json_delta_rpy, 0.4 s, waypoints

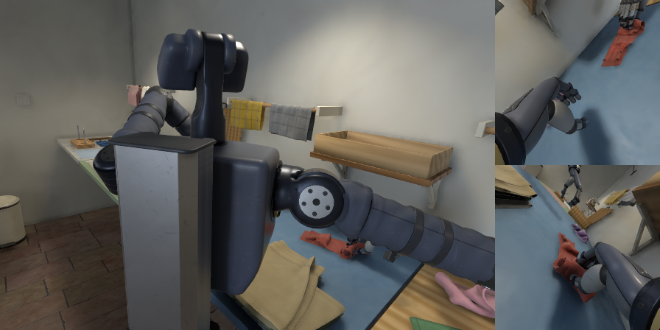R 470 -380 28, 38 30 -87, 46 76 46, 7, tips 16 35 123, 20 58 125, 4 57 125, -12 55 122, -28 55 109. L 550 15 103, 11 -14 -98, -59 79 -18, 40, tips 15 -19 124, 21 -74 126, 4 -74 125, -12 -75 122, -28 -77 109. Base. Camera -454 -217 556, 93 24 -27, 27 -96 5

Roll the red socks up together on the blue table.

{"right": {"position": {"x": -0.1, "y": 0.5, "z": -3.4}, "rotation": {"roll": 0.5, "pitch": -0.1, "yaw": 0.0}, "grip": 0.00, "thumb": {"thumb_x": 0.1, "thumb_y": 4.6, "thumb_z": -1.1}, "index": {"index_x": 0.7, "index_y": -6.5, "index_z": -1.2}, "middle": {"middle_x": 0.1, "middle_y": -5.2, "middle_z": -1.4}, "ring": {"ring_x": 0.0, "ring_y": -3.5, "ring_z": 0.0}, "little": {"little_x": 0.0, "little_y": -2.4, "little_z": 0.0}}, "left": {"position": {"x": 0.2, "y": -0.1, "z": 0.0}, "thumb": {"thumb_x": 0.0, "thumb_y": 0.3, "thumb_z": 0.0}, "index": {"index_x": 0.0, "index_y": -0.1, "index_z": 0.0}, "middle": {"middle_x": 0.0, "middle_y": -0.1, "middle_z": 0.0}, "ring": {"ring_x": 0.0, "ring_y": -0.6, "ring_z": 0.3}, "little": {"little_x": 0.1, "little_y": -0.1, "little_z": 0.0}}}
